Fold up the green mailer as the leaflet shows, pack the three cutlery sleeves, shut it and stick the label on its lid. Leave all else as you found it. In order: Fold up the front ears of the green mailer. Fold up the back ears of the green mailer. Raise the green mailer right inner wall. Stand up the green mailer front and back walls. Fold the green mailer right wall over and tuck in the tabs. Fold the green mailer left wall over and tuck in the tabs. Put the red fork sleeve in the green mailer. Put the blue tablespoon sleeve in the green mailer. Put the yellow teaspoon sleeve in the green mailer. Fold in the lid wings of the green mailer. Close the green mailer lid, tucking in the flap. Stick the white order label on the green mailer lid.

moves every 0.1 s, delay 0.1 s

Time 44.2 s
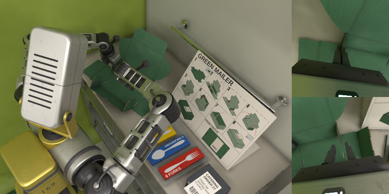C551 R495736453535585539575500434030e515668375 L462749501518596520575500434002e382689476

R468504465517501485500
R478514474512501489500
R489524488506500495500
R497528497502500499500e498524511
R499525499e505529507
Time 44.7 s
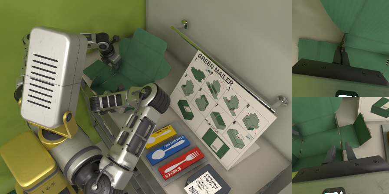C551 R483741439551564558575500434030e506664380 L462749501518596520575500434002e382689476

R500516499e506521503
R500506500
R500501500
hold
hold
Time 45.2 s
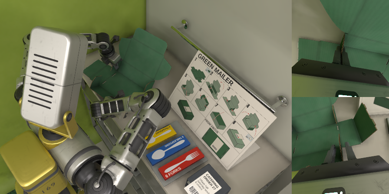C551 R482749438551563558575500434030e508673382 L462749501518596520575500434002e382689476

hold
R500500500500500500470
hold
hold
hold
R501499501498500502500 L500501500502500499500
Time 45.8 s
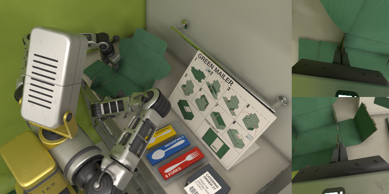C551 R482749438551563558575500434002e508673382 L462749501518596520575500434002e382689476

R502499503492500507500 L499501499504500496500
R505499505485500512500 L498501499508500493500
R507500507479500518500 L497502498511500491500
R508501509475501521500 L496502497513500490500
R509502509473501522500 L496502497513500489500
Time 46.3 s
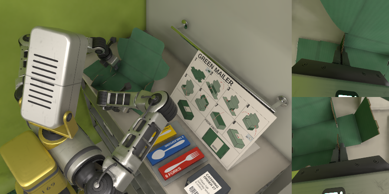C551 R484748441539581543575500434002e514672377 L462750500526592530575500434002e376690474

R508503509473500522500 L496503497513501489500
R507505508474500522500 L497503497513501490500
R505505507476500520500 L498502497512501491500
R504505505482500515500 L498502498509501493500
R503504503488500510500 L499501498507501494500
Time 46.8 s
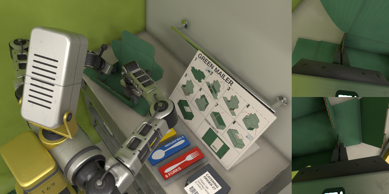C551 R488750445500600499575499434002e514683380 L460751499543576550575500434002e366693471

R502501501494500505500 L499502498507500494500
L499502498508500494500
R500500500 L499501499506501496500
L499502500503501498500
hold
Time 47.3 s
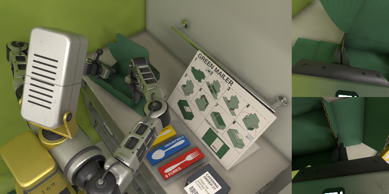C551 R489751446491599488575499434002e510687383 L459751498550565557575500434002e363694469

hold
L500502500
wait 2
R500500501499501501540
R500500501499501501540
R499500500499500500540
R500500500500500500515
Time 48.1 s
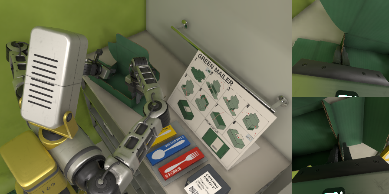C551 R489751446490599488575500434031e510687383 L459751498550565557575500434002e363694469

R500496500500500500500
R501483500
R501469499500500500500
R506461497503501500500
R513461493507502500500
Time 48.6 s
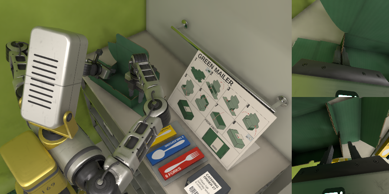C551 R489744446490599488575499434046e510684382 L459751498551565557575500434002e363694469

R528471487514504500500
R539482481519505500500
R546486476523506500500
R549486474526506500500
R550487480529507500500 L499503501499499497500
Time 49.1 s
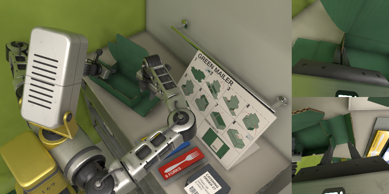C551 R505730438491598517570518431046e532675360 L459751497551565557575500433002e363694469

R547489491532508501500 L498502502496499493500
R538493506534508500500 L497503503492500489500
R529496518534508500500 L496503504489500485500
R516498518525506500500 L496503504488500485500
R506500509 L496503504490499487500
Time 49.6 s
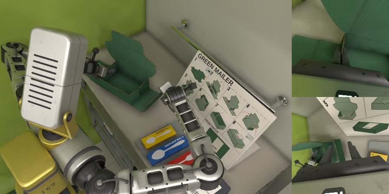C551 R527725436498572570561556444046e545685328 L459751498559563550574482435002e358693466

R492504514 L497502503494499491500
R478509527500500500500
R470512533 L500502501
R469510530
R471508525e491502532
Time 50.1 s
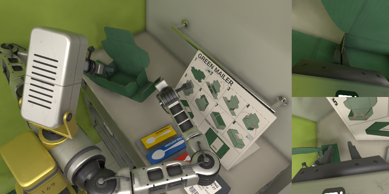C551 R521728447499565576560562449046e543689336 L457751499567561543571467438002e354693464

R474507521 L500502500500500498500
R479498517
R484487513
R487483511 L501501500501500499500
R488486511501500501500 L501501500502500500500
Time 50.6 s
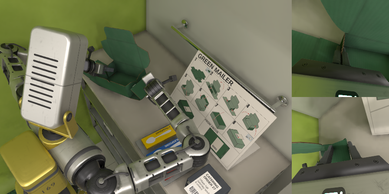C551 R509727457500565576560561448047e539689350 L457752499567561543571467438002e354693464

R488492511502500502500 L502501500503500501500
R487498511502499502500 L502501499503500502500
R487505510 L502501499504500503500
R488510510500500500500 L503501499505500504500
R490516508498500498500 L503501499506500504500
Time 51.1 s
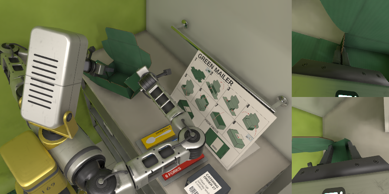C551 R502724463498563578559564450047e536688356 L457751499564562545572472437002e355693464

R493520507496500496500 L503501499506500505500
R496524503493500492500 L503501499507500505500
R499525501490500488500 L503501499507500505500
R502525499488500486500 L503501499507500505500
R503525499486500484500 L503501499506500504500
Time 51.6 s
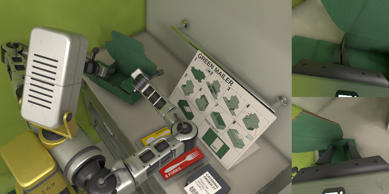C551 R499735465506570571565551444046e531689364 L458751498556565552575489434002e359694467

R502525499485500483500 L502501499506500503500
R501524500485500483500 L502502500505500502500
R501520499487500485500 L502502500503501501500e504497503
R502516498490500488500 Le503499501
R503510498494500493497 L501501500502500499500
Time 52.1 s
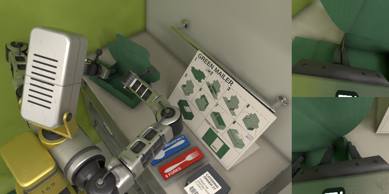C551 R500748465530581550576511435046e518686377 L459751498550565557575500434002e363694469

R502505499497500497500
hold
R501500500
hold
hold
R507508496498500498500
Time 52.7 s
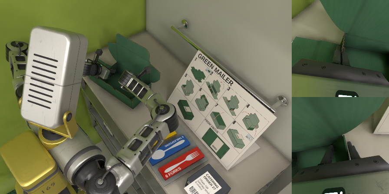C551 R500749464534582547576505435044e517687378 L459751497551565557575500434002e363694469

R513515492496500495503
R513516492494500493500
R508514495493500491500 L500502501
R505513496492500490500
R504515496492500491500
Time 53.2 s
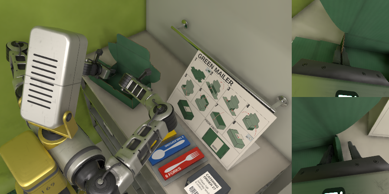C551 R504754462542581540576492436047e516688379 L459752497550566557575500434002e363694469

R503515498495500494500
R502512499
R504501498
R506492496
R507490496
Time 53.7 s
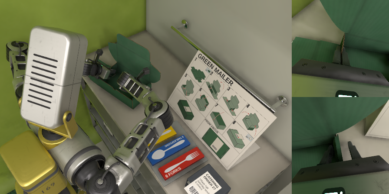C551 R505754460546582534576483437047e512687382 L459751497550566557575500434002e363694469

R506495497
R504504498
R502512499500500499500
R503517499
R503520498
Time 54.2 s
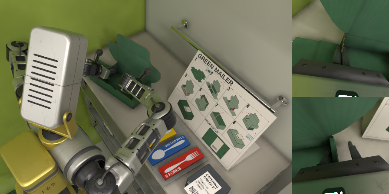C551 R507754459547580536576483437047e514686380 L459752497550566557575500434002e363694469

R503519498
R503519498
R503518498
R503515498
R500505501503501499500
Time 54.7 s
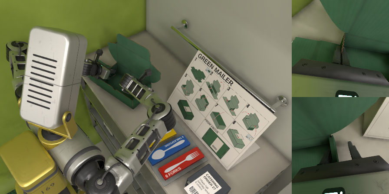C551 R507755459545582535576485437047e514687380 L459752497550566556575500434002e363694469

R497494504506501502500
R490489505509500505500
R485487505509500507500
R489493503506500505500
R496498502
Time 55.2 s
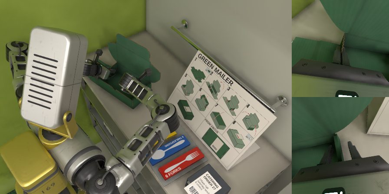C551 R503751461538582543576499435047e517686378 L459751497550565557575500434002e363694469

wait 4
R500501500
hold
hold
hold
R501501500500500500460 L500502502501500499540
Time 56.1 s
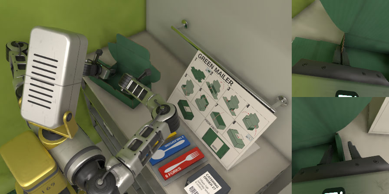C551 R502751461537582544576500435047e518686377 L459751497550565557575500434002e363694469

R500501500500500500460 L500502502501500499540
R500501500500500500460 L500502502501500500530
R500500501500500500482 L500502501501500500500
hold
hold
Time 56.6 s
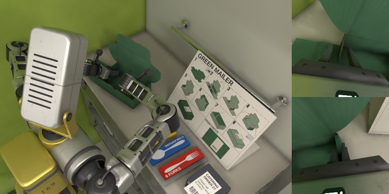C551 R502751461537582544576500435009e518686377 L459751498551564558575500434046e363694469

R500500500500500500500 L497495497
L493481492
L486469492500500501500
L477466495498501504500
R503501494 L466477506496501508500
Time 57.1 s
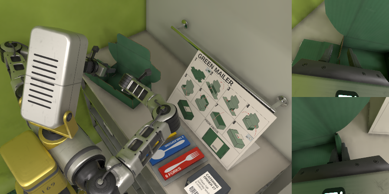C551 R502751461537582544576500435009e518686377 L455742495550565557575501434046e358692467

R508501483500502500500 L455495521493502512500
R513500475 L454512528492502514500
R514500472499503500500 L461521526493502512500
R515500471499503500500 L474525517495502508500
R515501470500503500500 L488525508498501504500
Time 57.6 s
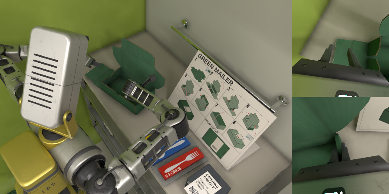C551 R507751450539582543574500433009e524684371 L434744505537580547572508431046e346690458

R514501473500503500500 L497519501
R511500478
R507500485499502500500 L500502500
hold
hold
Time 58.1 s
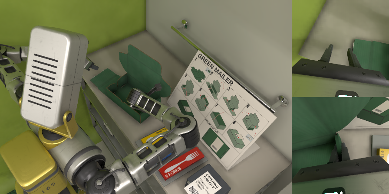C551 R513751439540582541571500430009e532682362 L432750506535581546571509430046e346690458

R500501500500500500500
hold
hold
L504511496
L509520491
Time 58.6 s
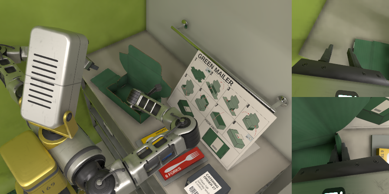C551 R513751439540582541571500430009e532682362 L433751506535581546571509430046e347690458

L510515490
L508505492
hold
L503499497499500500500
L503497498
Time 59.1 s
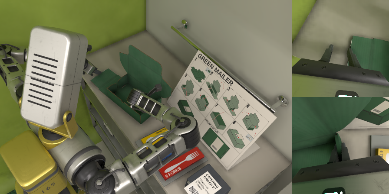C551 R513751438541582541571499430009e532682362 L436756503535581547572509431045e349691460

L503494498
L503490497
L504487497
L505485496
L507484494
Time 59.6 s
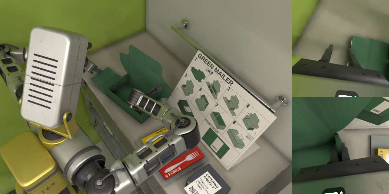C551 R514751438541582541571499430009e532682362 L436752503534582547572509431045e349690460

L510483491499501499500
L514484487498501498500
L518486483496501496500
L520489481495501494500
R498500502501500502500 L521491480494500493500
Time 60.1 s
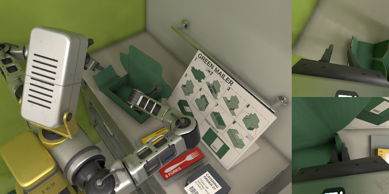C551 R514751438541582541571499430009e532682361 L442743497537582544572505431045e350690461

R498500501503500504500 L523493479491500491500
R499500500506500507500 L524489485487501487500
R501500499509500510500 L524483492484501483500
R501500498512499512500 L524479495482500481500
R502500498512498513500 L523478495481500480500
